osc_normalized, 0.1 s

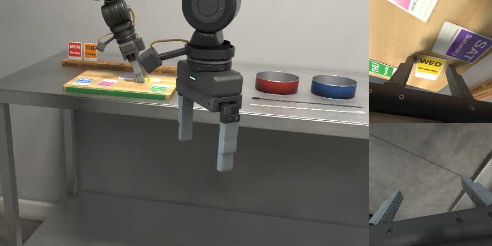R 448 -452 134, 0 0 -100, 0 100 0, 110. L 666 338 33, 34 -16 -93, 42 91 0, 61. Base. Camera 124 -1000 400, 44 83 -34, 89 -45 4

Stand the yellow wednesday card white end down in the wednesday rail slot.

[0.000, 0.000, 0.000, 0.000, 0.000, 0.000, -1.00, 0.000, 0.000, 0.000, 0.000, 0.000, 0.000, 0.33, 0.000, 0.000, 0.000]
